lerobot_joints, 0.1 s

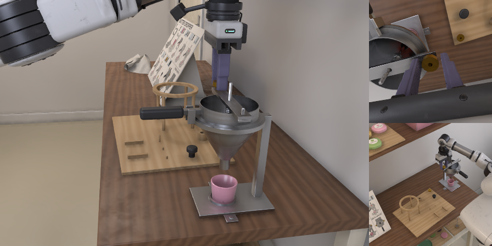R joints 61 105 -76 82 -77 105 -152, 767 -175 237, 1 0 -100, 6 100 0, 33. Torso joints 632. Camera 554 -842 429, 19 90 -38, 98 -20 2
{"j1.pos": 61.1, "j2.pos": 105.0, "j3.pos": -75.7, "j4.pos": 81.7, "j5.pos": -76.8, "j6.pos": 105.4, "j7.pos": -152.3, "grip.pos": 30, "t1.pos": 631.9}

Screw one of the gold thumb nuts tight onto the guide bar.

{"j1.pos": 61.1, "j2.pos": 104.5, "j3.pos": -75.1, "j4.pos": 82.1, "j5.pos": -77.7, "j6.pos": 105.6, "j7.pos": -162.1, "grip.pos": 30, "t1.pos": 631.9}
